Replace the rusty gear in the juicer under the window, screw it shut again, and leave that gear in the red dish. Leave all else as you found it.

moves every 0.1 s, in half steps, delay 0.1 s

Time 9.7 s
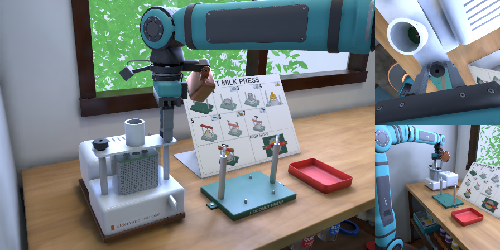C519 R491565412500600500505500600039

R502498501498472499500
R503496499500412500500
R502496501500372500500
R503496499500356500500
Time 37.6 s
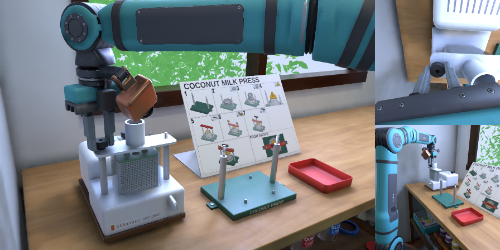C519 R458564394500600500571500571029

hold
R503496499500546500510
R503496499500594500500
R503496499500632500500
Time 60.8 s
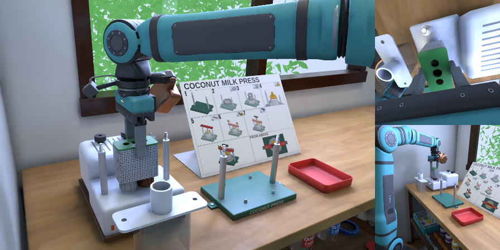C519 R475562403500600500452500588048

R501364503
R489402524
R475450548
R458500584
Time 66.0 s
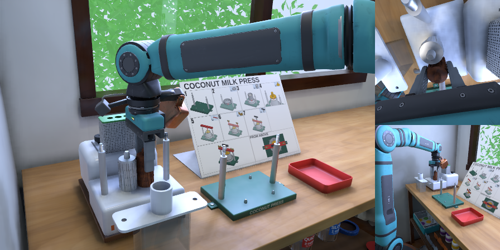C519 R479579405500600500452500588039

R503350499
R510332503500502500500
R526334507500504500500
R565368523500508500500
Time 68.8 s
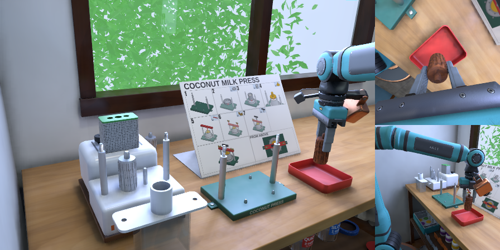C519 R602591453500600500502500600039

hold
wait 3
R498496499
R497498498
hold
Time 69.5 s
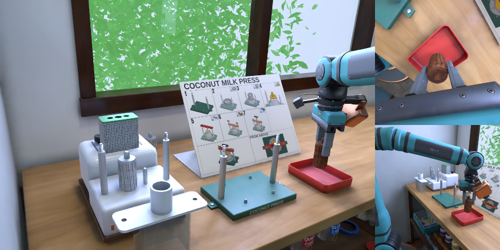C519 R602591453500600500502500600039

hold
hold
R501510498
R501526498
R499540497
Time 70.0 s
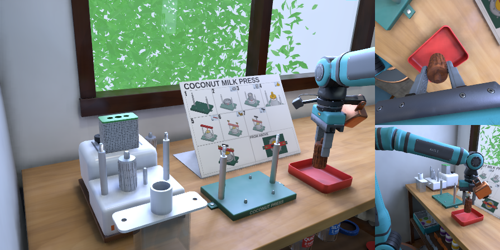C519 R602592453500600500502500600039

R499544497
R499538497
R501528498
hold
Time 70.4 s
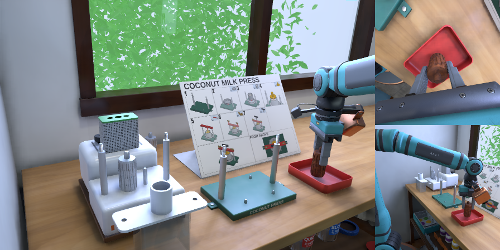C519 R601600453500600500502500600039

hold
R499498497
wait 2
R499500497500500500515
hold
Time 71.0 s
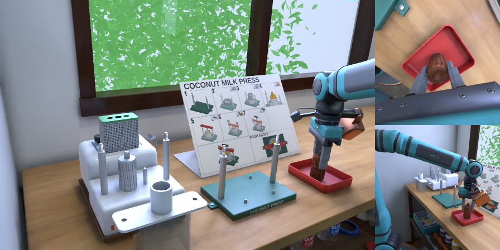C519 R602601452500600500502500600039

hold
hold
R501476498
R501434498
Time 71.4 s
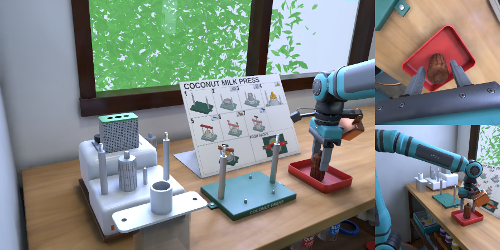C519 R601600452500600500502500600054

R501386498
R498350499
R487336502500498500500
R466334508500496500500
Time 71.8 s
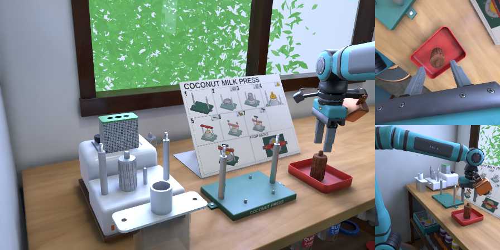C519 R601580453500600500502500600054

R433352517500492500500
R396380526500488500500
R366410535500482500500
R347434540499480502500
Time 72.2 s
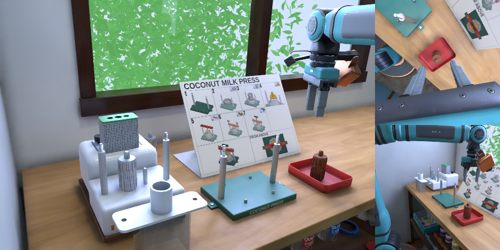C519 R584557457501600501494499600054

R338448544499480502500
R333454544499480502500
R333456544499480502500
R333456544499478502500
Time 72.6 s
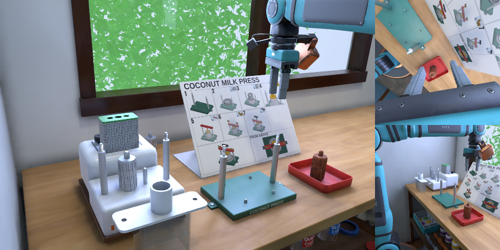C519 R557549465501600500483500598054

R333458544499478502500
R333458544499478502500
R332458546501480503500
R333456544501480503500
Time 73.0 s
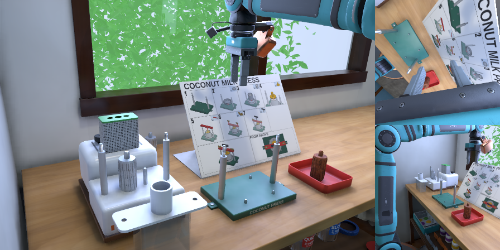C519 R533543471501600500472500596054

R333456544501480503500
R333456544500480500500
R333456544500480500500
R332458546499480502500
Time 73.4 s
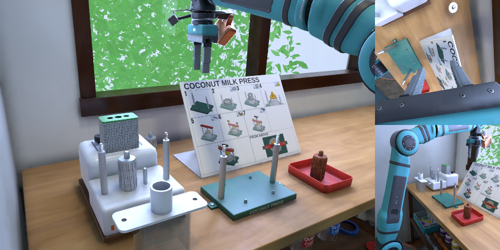C519 R503534479501600500460500592054

R335472545499478502500
R339498542499480502500
R363544536499482502500
R404598524
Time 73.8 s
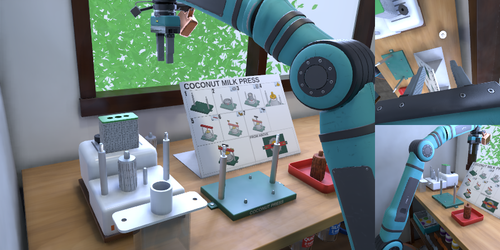C519 R480534486501600500451500587054

R449642513501492503500
R482664504
R496672500502498501500
R500676500
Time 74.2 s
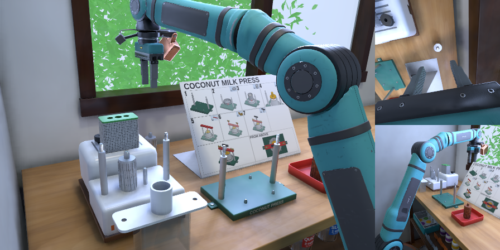C519 R473562487500600500448500586054

R500666500
R503644499
R504606497
R504560497
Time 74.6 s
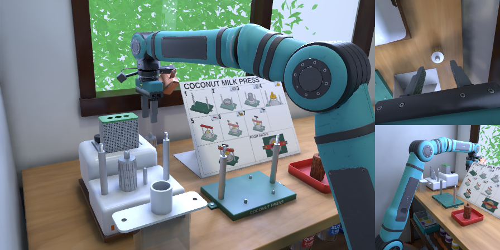C519 R473586487500600500448500586054

hold
hold
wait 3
R504496500
hold
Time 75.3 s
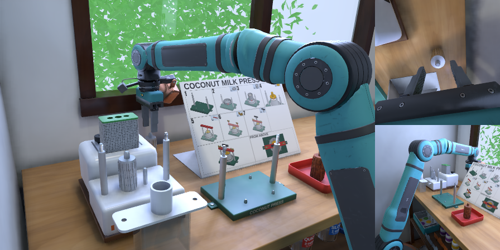C519 R473587487500600500448500586054

hold
hold
hold
R502524501
R502548501
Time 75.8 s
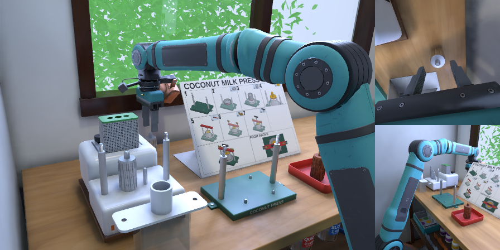C519 R473588487500600500448500586054

R502570501
R502568501
R503554499
R503536499
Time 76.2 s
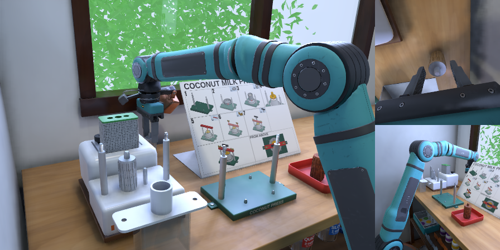C519 R473599488500600500448500586054

R503518499
R503506499500500500460
R503500499500500500460
R503496499500500500460
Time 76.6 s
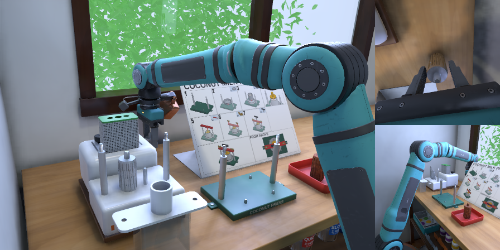C519 R473602488500600500448500586039

R503496499500500500490
R503496499500500500490
R503496499500500500490
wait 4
R503454499
R503410499
R502360497
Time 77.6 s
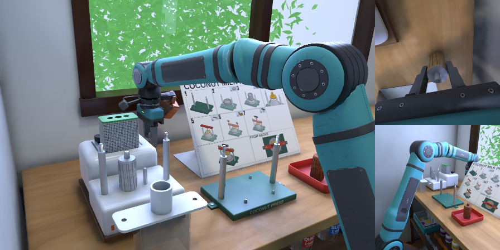C519 R473594488500600500448500586039

R503336490
R504332472
R507340447
R509364406499502502500
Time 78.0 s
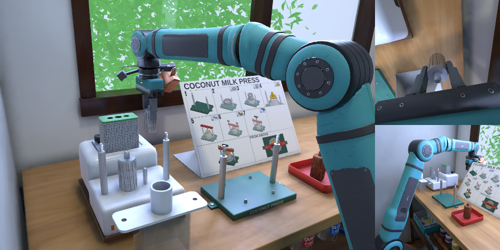C519 R473571484500600500448500586039

R512390376
R513414354
R515430343500502500500
R515438339
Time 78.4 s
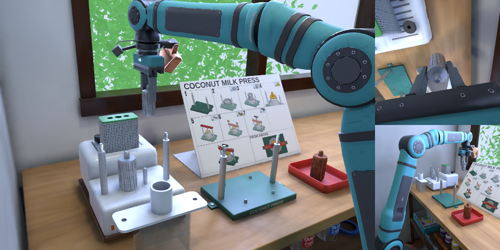C519 R475555462500600500449500586039

R516442337500504500500
R516440337
R516442337
R514444336
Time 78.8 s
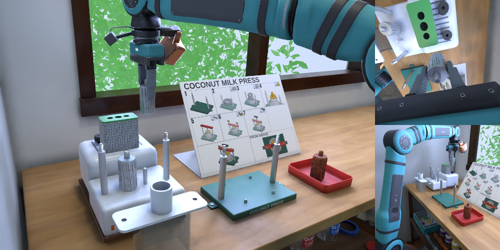C519 R477546436500600501451499587039

R515458339497502501500
R513500354
R513550379
R508590420500502500500
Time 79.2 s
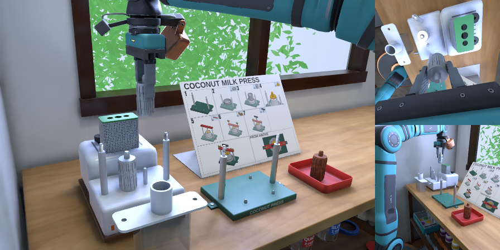C519 R480544411500600500452500588039

R505600459
R503574486
hold
hold
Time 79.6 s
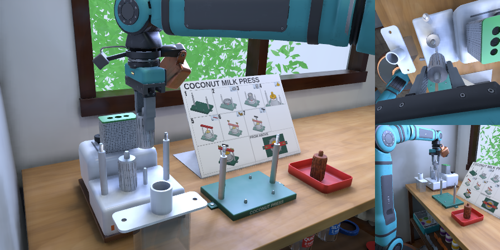C519 R480558406500600500452500588039

R504496497
hold
hold
R503520499
R501542498
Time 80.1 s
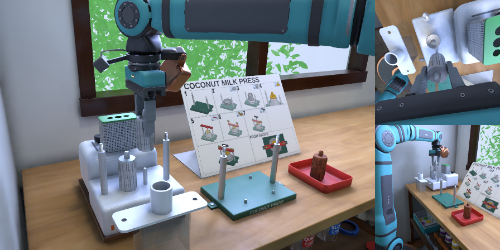C519 R480559406500600500452500588039

R499552497
R497544496
R497532496
R500526496
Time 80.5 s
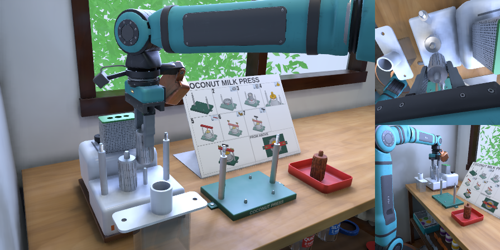C519 R479568405500600500452500588039

R501526498
R503528499
R503538499
R503550499
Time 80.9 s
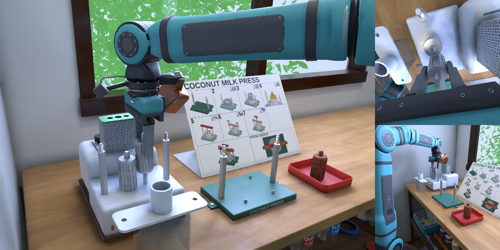C519 R479573405500600500452500588039

R503546499
R503536499
R503516499
hold
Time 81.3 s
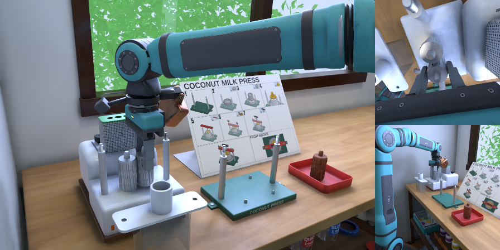C519 R479581405500600500452500588039

hold
R503502499500500500515
hold
hold
